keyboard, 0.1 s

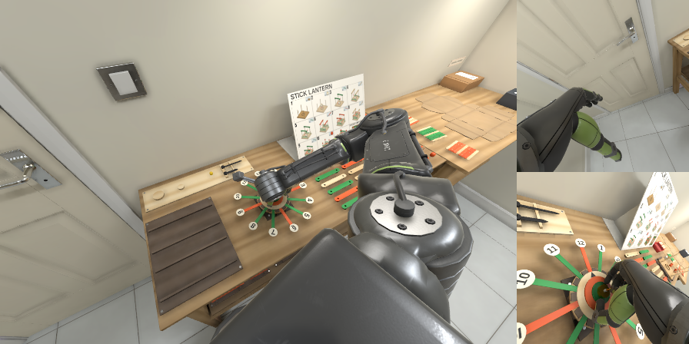R 57 574 397, 1 100 1, 38 -1 92, 19, tips 16 23 107, 17 71 107, 6 43 74, -10 40 66, -21 39 59. L -571 262 -174, 0 100 0, 66 0 -75, 96, tips 15 12 123, 21 -106 124, 4 -106 125, -13 -107 122, -28 -104 102. Base. Head -41 48. Camera 606, 0 74 67, 100 0 0

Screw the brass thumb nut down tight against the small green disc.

R> w1 q12
